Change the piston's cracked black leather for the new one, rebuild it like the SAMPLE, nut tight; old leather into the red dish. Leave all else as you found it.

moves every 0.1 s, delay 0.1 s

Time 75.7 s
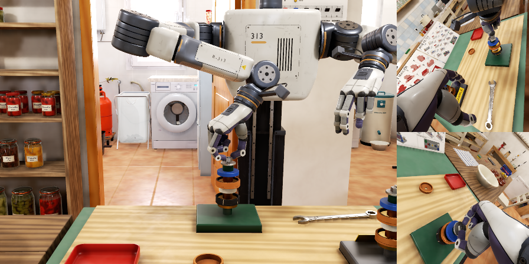C511 R517563479500600500411500454005t518532606i518560607m506543573r490540565l478539559e463488495 L590542484500600500569500572077t515499624i524408625m506407625r490460566l478461560e685509527

Rt502522487i505478485m500500497r500500497l501501497
R500500500500495500500m500500497e501492500
R500500500500484500500m500500497r500500497l500500498e496487503 Le499502500
R499501499500470500500m500500497r500501497l500500498
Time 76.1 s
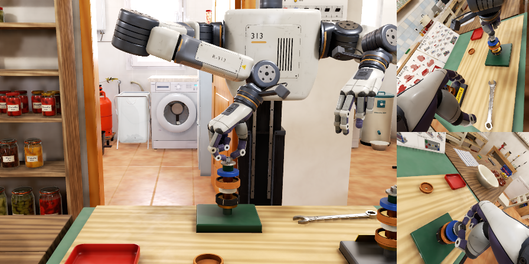C511 R517562479500600500412500452004t518533606i518560608m507544569r490540561l479540555e463487495 L590542484500600500569500572077t515499624i524408625m506407625r490460566l478461560e685508527

R499501499500455500500
R499501498500445500500i505477484m500500497r500501497l500501498
R499501498500440500500
R499501498500439500500e452487539
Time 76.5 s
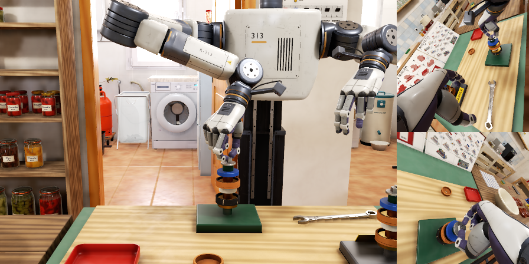C511 R517562479500600500449500414004t518533606i518560608m507544566r490541558l479540553e453482501 L590542484499600500569500572077t515499624i524408625m506407625r490460566l478461560e685509527

R500501498500439500500t502522486m500501498r500501499l500501499
R500502498500439500500e465484539
R501502498500440500500
R501502499500447500500e497467514
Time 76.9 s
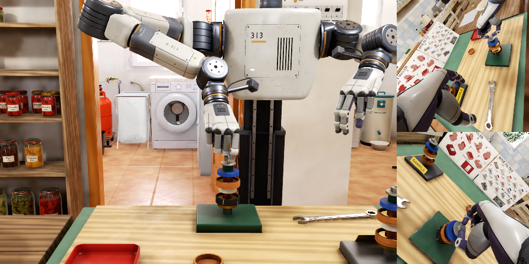C511 R517562478500600501529501404005t518533607i518560608m507544563r490542556l478541551e437476516 L590542484500600500569500572077t515499624i524408625m506407625r490460566l478461560e685509527

R501501499500463499500
R500501499500476499500
R500502499500483500500e510484496
R500502499500484500500e506494497
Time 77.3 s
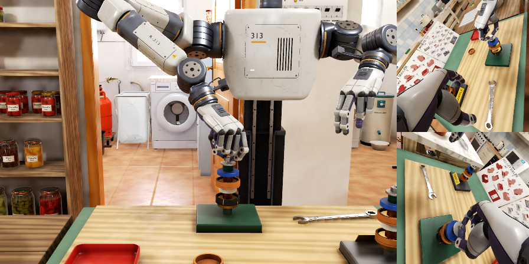C511 R517562478500600500575500434005t518533607i518560609m507545563r490542556l478542551e438464519 L590542484500600500569500572077t515499624i524408625m506407625r490460566l478461560e685509527

R500502499500484500500e502500498
R500502498500484500500e498504499
R500502498500482500500
R501502498500478500500e480540505
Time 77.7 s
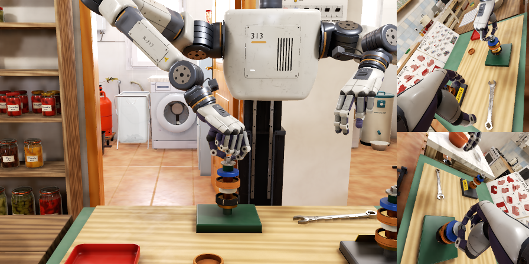C511 R517562478500600500588500452005t519533607i518560609m507545563r490542556l478542551e439463518 L590542484500600500569500572077t515499624i524408625m506407625r490460566l478461560e685509527

R501502499501473500500e479552505
R501502499501471499500e486551502
R501502499501468499500e495544497
R501502499500458500500e506541487 Le500501500
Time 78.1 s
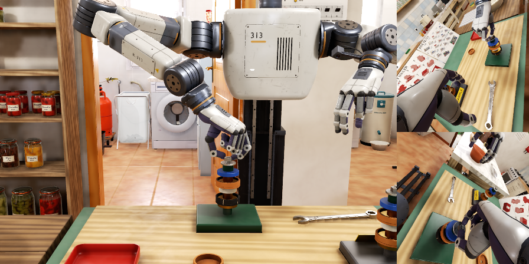C511 R518562478499600500599501484005t519533607i518560609m507545563r490542556l478542551e433479520 L590542484500600500569500572077t515499624i524408625m506407625r490460566l478461560e685509527

R501502499501447500500
R501502500501441500500
R502501500501439499500e538511464
R501501500501439499500
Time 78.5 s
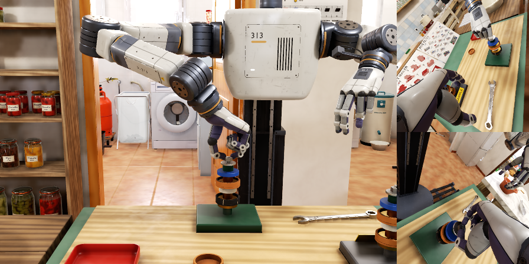C511 R518562478499600500588501547005t519533607i518560609m507545563r490542556l478542551e439491512 L590542484500600500569500572077t515499624i524408625m506407625r490460566l478461560e685509527

R501501500501439500500e544500467
R501500501501439500500
R501499501501442501500e540490477
R500498501501452501500
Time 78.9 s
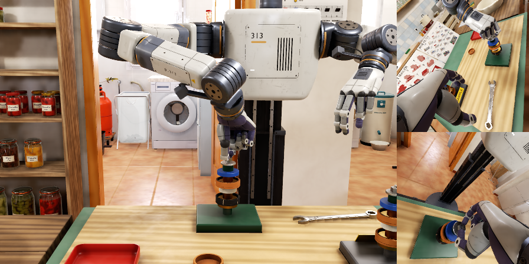C511 R518562479500600499525500597005t519533607i518560609m507545563r490542556l478542551e454492500 L590542484500600500569500572077t515499624i524408625m506407625r490460566l478461560e685509527

R500498500500465501500e523489489
R500498500500480500500
hold
hold
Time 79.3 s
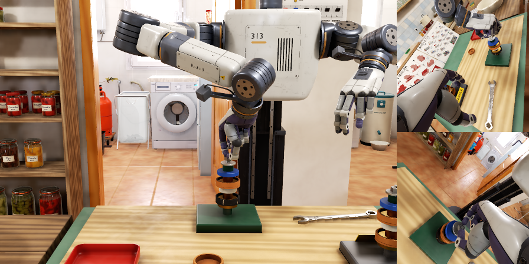C511 R518561479500600500475500597005t519533607i518560609m507545563r490542556l478542551e463488495 L590542484500600500569500572077t515499624i524408625m506407625r490460566l478461560e685509527

hold
R500495500
R500491500
R500487500
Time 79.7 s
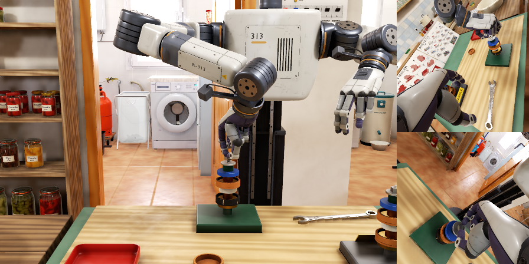C511 R518561479500600500473500596005t519533607i518560609m507545563r490542556l478542551e464488495 L590542484500600500569500572077t515499624i524408625m506407625r490460566l478461560e685509527

R500485500500502500500
R495482500500511500500
R488481501501522500500
R477487502501536500500e463494521
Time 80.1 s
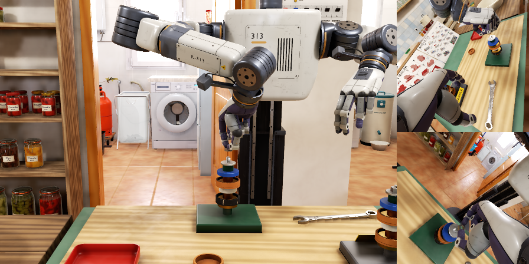C511 R518555479500600500478500598005t519533607i518560609m507545563r490542556l478542551e462485496 L590542484500600500569500572077t515499624i524408625m506407625r490460566l478461560e685509527

R467496503500547500500e449497533
R461502503500554500500e442502543
R460503504500555500500e443504550
R461506504500554500500e449504553
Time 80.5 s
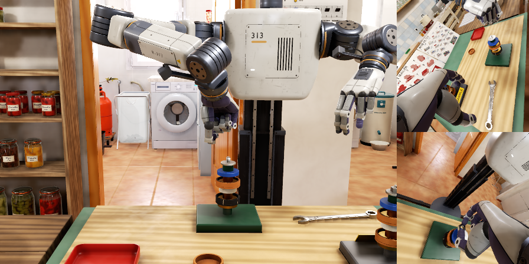C511 R507552480500600500537500593005t519533607i518560609m507545563r490542556l478542551e444484508 L590542484499600500569500572077t515499624i524408625m506407625r490460566l478461560e685509527

R462510504500555500500e454505557 L499500500
R463519504500555500500e458509562 L489501499
R463527504500555500500e465511562 L476503498
R464533503500554500500e472512559 L461504496
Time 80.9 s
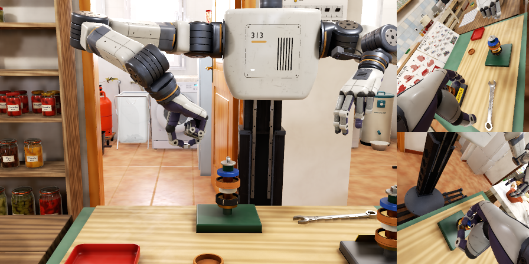C511 R492556482500600500590500543005t519533607i518560609m507545563r490542556l478542551e425487530 L589542484500600500569500572077t515499624i524408625m506407625r490460566l478461560e684510526

R466536502500554500500e479511556 L451505495
R467537503499555500500e484510551 L446506495
R469536503499554500500 L446505495
R473531503499546500500 L454504496
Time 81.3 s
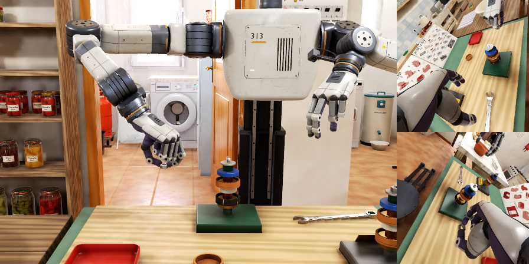C511 R478570483500600501595501470005t519533607i518560609m507545563r490542556l478542551e416491552 L571544482500600500569500572077t515499624i524408625m506407625r490460566l478461560e669518509

R479525502499537500500 L462504497
R482522501499533501500 L467504496
R484521502500531501500 L469503496
R486519501500530500500 L471503497
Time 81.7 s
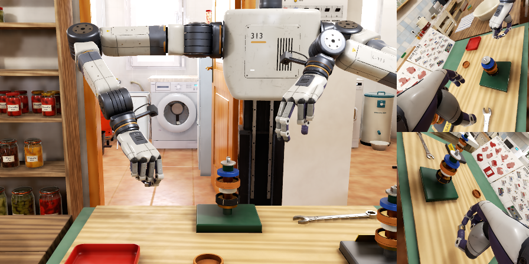C511 R468581484500600500564500424005t519533607i518560609m507545563r490542556l478542551e415493563 L555545481500600500569500572077t515499624i524408625m506407625r490460566l478461560e652522498

R487519501500529500500 L471503498
R489518500500528500500 L472503498
R491521500500528500500e501516498 L468505497e469501489
R494526500499528501500 L461507496e463501488
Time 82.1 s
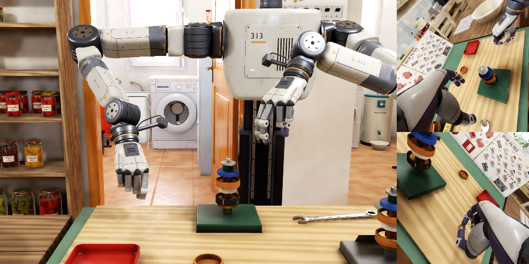C511 R463589485500600501530501405005t519533607i518560609m507545563r490542556l478542551e415495563 L543547480500600500569500572077t515499624i524408625m506407625r490460566l478461560e640524493

R496528500499523501500 L460508497
R499523500499513500500 L466509498
R499513499 L473510498
R501511501t500522485i505478483r499501499 L476512499
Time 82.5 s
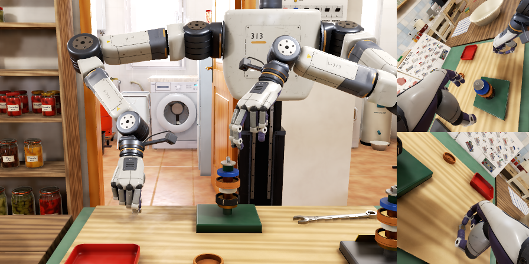C511 R462598485500600500503500400005t519533607i518560609m507545563r490542556l478542551e416502560 L528550479500600500569500572077t515499624i524408625m506407625r490460566l478461560e626525490

R501507500 L477512499
R500504500 L478512499
L484509499
hold
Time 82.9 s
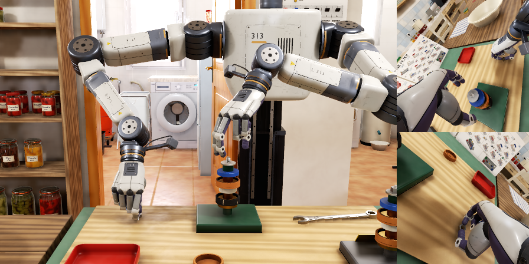C511 R462600485500600500502500400005t518533607i518560609m507545563r490543556l478542551e416503559 L519554479500600500569500572077t515499624i524408625m506407625r490460566l478461560e617527490

hold
hold
hold
R500500500
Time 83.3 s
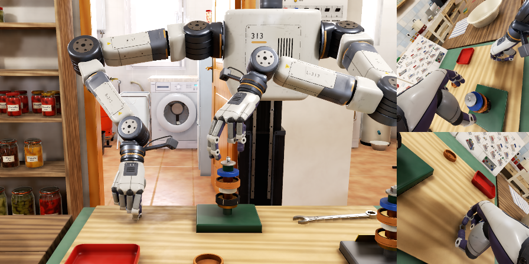C511 R462600485500600500502500400005t518533607i518560609m507545563r490543556l478542551e416503559 L517555479500600500569500572077t515499624i524408625m506407625r490460566l478461560e615528490

hold
hold
hold
hold
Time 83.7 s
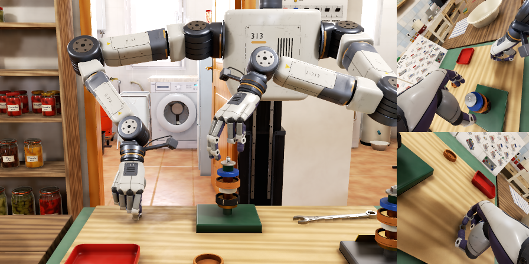C511 R462600485500600500502500400005t518533607i518560609m507545563r490543556l478542551e416503559 L517556479500600500569500572077t515499624i524408625m506407625r490460566l478461560e616528490

Rt500512494i503487493
Rt500500499i500499500
Rt500498500i499502500
R499501500t501495500i498504500
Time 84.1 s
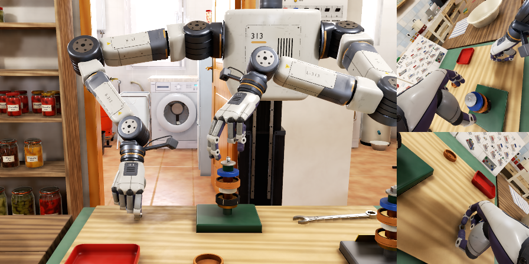C511 R462600485500600500502500400004t517533607i520560609m507545563r490543556l478542551e416503559 L517555479500600500569500572077t515499624i524408625m506407625r490460566l478461560e616528490

Rt500493502i498507499m500499503r500499502l500499501
Rt500496500i499505499m500499506r501497503l501497503
Rt499500500i499502499r500498506l501498505
Rt500502499m500500506r500499504
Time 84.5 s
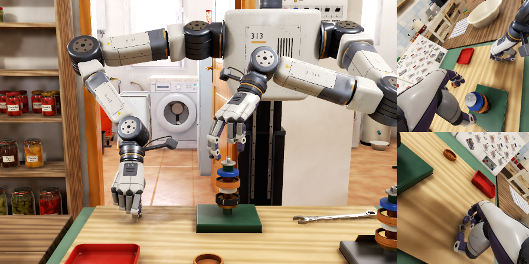C511 R462600485500600500502500400013t518527608i517566608m507544565r490541557l478540552e416503559 L517556479500600500569500572077t515499624i524408625m506407625r490460566l478461560e616528490

R501496500m500500506l500500502 L500506500
R500488500r500501504l500500502 L500516500
R500480500 L500524500
R500475500m500500501 L501527500
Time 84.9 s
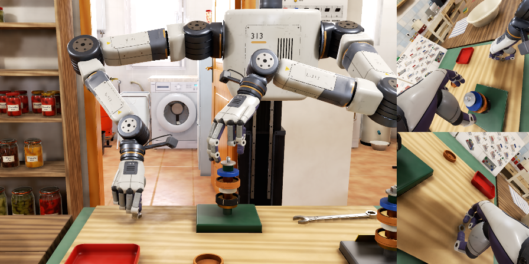C511 R462599485500600500502500400011t518528607i517566608m507543573r490541562l478539556e416502560 L517558479500600500569500572077t515499624i524408625m506407625r490460566l478461560e616529490

R500470500r500500502l501500502 L501527501
R500464500r500499501 L501525500
R500459500r500499501 L500522501
R500457500l500500501 L500517500
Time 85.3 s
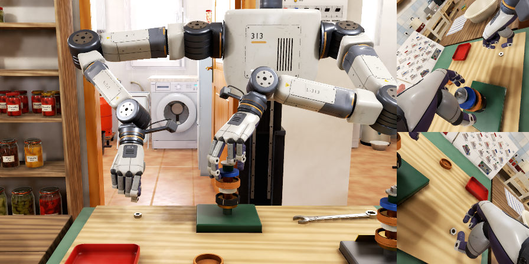C511 R462587485500600500502500400011t518529607i517566608m507543574r490541566l479539559e415498565 L518569479500600500569500572077t515499624i524408625m506407625r490460566l478461560e617534493

R500462500 L500511500
R500470500
R500480500
hold
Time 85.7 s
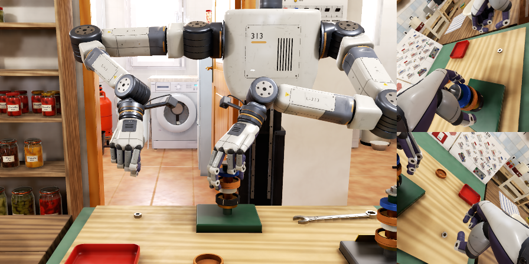C511 R462572485500600500502500400011t518529607i517566608m507543574r490540566l479539559e414494571 L518573479500600500569500572077t515499624i524408625m506407625r490460566l478461560e618537495

hold
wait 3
Rt500499501i500501502
Rt500493509i498509511
Rt501480517i497524517
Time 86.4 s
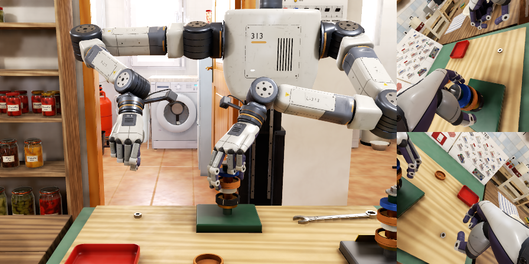C511 R462570485500600500502500400011t518529607i517566608m507543574r490540566l479539559e414493572 L518573479500600500569500572077t515499624i524408625m506407625r490460566l478461560e618537495

Rt501468516i498532514
Rt499468508i500526505
Rt498479500i501516498
Rt497489498
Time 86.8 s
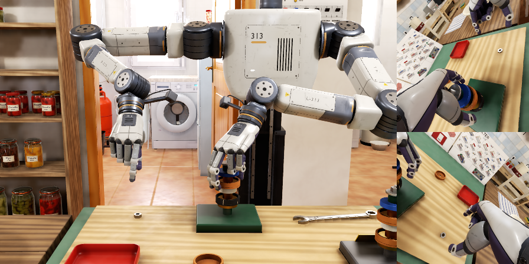C511 R462570485500600500502500400058t518498625i514599626m507543574r490540566l479539559e414493572 L518573479500600500569500572077t515499624i524408625m506407625r490460566l478461560e618537495

hold
hold
Lt500494500i500506500m500505500
hold
Lt500494500i500506500m500505500
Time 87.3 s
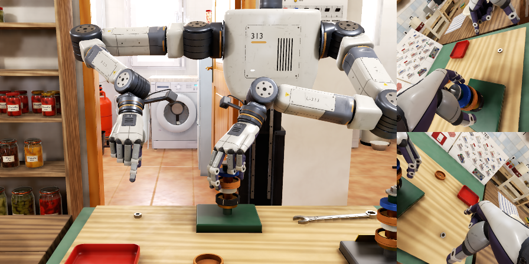C511 R462570485500600500502500400070t515487623i515602625m507543574r490540566l479539559e414493572 L518573479500600500569500572075t515498624i524409625m506408625r490460566l478461560e618537495

Lt500495500i500506500m500505500
Lt500495500i500506500m500505500
Lt500495500i500506500m500505500
Lt500495500i500505500m500505500
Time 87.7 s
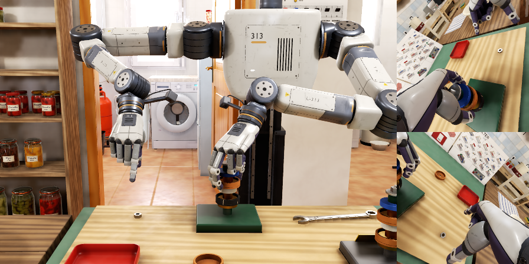C511 R462570485500600500502500400070t515487623i515602625m507543574r490540566l479539559e414493572 L518573479500600500569500572060t515491624i524417625m506415625r490460566l478461560e618537495

Lt500496500i500505500m500505500
Lt500501500i500500501m500505500
Li500499500m500505500
Lt500494500i499503500m500502500r500500499
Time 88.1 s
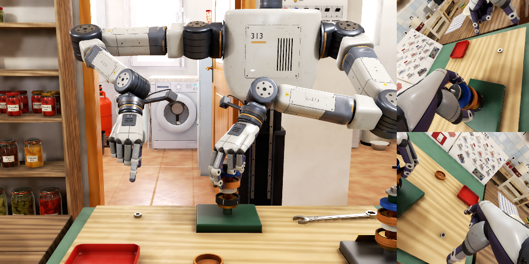C511 R462570485500600500502500400070t515487623i515602625m507543574r490540566l479539559e414493572 L518573479500600500569500572054t515490624i524420626m506420626r490460566l478461560e618537495

Lt501486499i499506499m500504499r500500497l501500498
Lt501479498i499509499m500507498
Lt501481498r500500497l501500497
Lt501481498i499510499m500509498r500500497
Lr500500497l501500498
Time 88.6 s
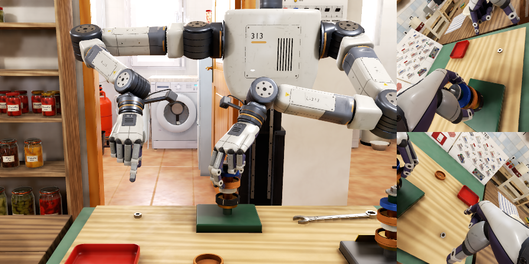C511 R462570485500600500502500400070t515487623i515602625m507543574r490540566l479539559e414493572 L518573479500600500569500572051t515487624i524421625m506421625r490460563l479461557e618537495

Lt501481497r500500497l500500498
hold
Lr500500497l500500498
hold
Rt500516501i500490500 L500499500r500499497l500499498
Rt500517501i500489500 L500497501
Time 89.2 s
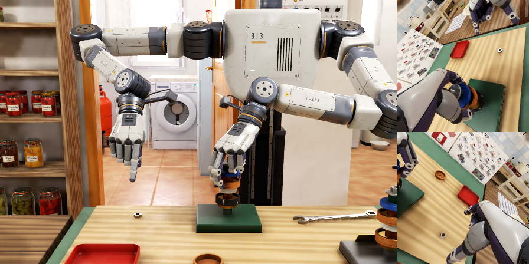C511 R462570485500600500502500400070t515488623i515602625m507543574r490540566l479539559e414493572 L518573479500600500569500572051t515487624i523421626m506421625r490460559l479460553e618537495

Rt500515501i500489500 L500494501
Rt500511500i500490500 L500490501r499499499l500499499
Rt500512500i500489500r500500499 L500487501
Rt500505500i500497500r500500501 L500484500e498490494
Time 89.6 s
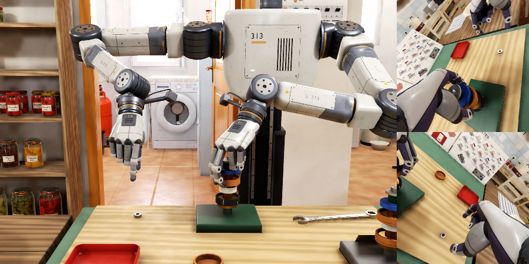C511 R462570485500600500502500400043t515507624i515587626m507543574r490540566l479539559e414493572 L518571479500600500569500572051t515487624i524421626m506421626r490459557l478459552e618536494

Rt500512499i500490499r500500499 L500480500r500498499l500499499
Rt500498500i500501500r500500501 L500478501
L500477500
L500477500
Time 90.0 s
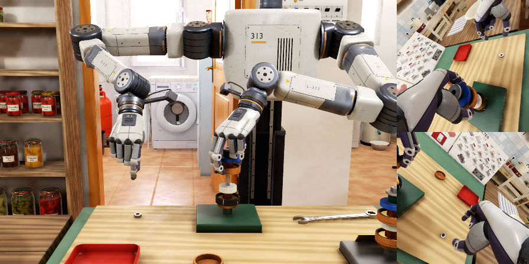C511 R462570485500600500502500400032t515515624i515580625m507543574r490540566l479539559e414493572 L518564479500600500569500572051t515487624i524421626m506421626r490457556l478458551e617533492

L500476500
L500477501
L501476501
L502472500
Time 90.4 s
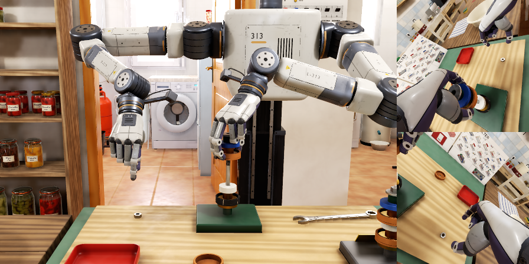C511 R462570485500600500502500400038t515511624i515583625m507543574r490540567l479539559e414493572 L518555479500600500569500572051t515487624i524421626m506421626r490457556l478458551e616529490

L510473501
L523480502e519489497
R505499498500499498500 L536490503
R516498494501496495500 L545495504
